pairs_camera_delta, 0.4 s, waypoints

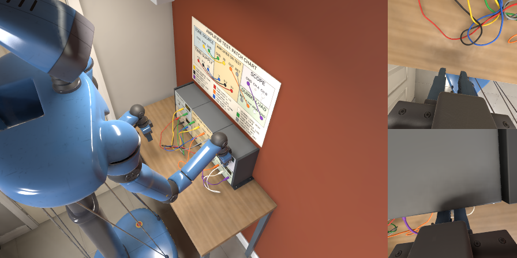R 157 176 1372, 19 56 80, 53 63 -57, 11. L -259 46 1526, 12 61 79, 52 64 -57, 27. Base. Camera 1318, 0 -67 -74

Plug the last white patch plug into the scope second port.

R: position x=+22 y=-10 z=+9 rotation rx=+0.6 ry=+0.8 rz=-0.5 grip=-11 | L: position x=+2 y=+0 z=+2 rotation rx=-0.1 ry=-0.1 rz=-0.1 grip=-1 | base forward=-1 left=+0 turn_left=+0.0
